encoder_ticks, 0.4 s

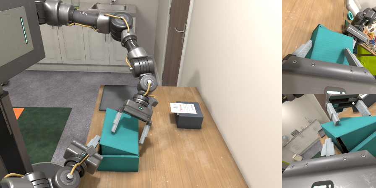R joints 64 45 -113 95 15 34 -101, 486 -94 96, 5 99 -12, 93 -9 -36, 0. L joints 85 13 -118 70 -15 34 -78, 589 -46 102, -15 -77 -62, -86 -21 46, 107. Torso joints 775. Base. Camera 738 -607 644, -16 83 -53, 97 22 5
2780,2556,764,3130,2224,2436,904,0,3019,2193,710,2847,1874,2437,1160,107,775,0,0,2048

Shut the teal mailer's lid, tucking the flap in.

2783,2574,764,3144,2224,2441,902,0,3028,2195,697,2882,1875,2382,1143,106,775,0,0,2048
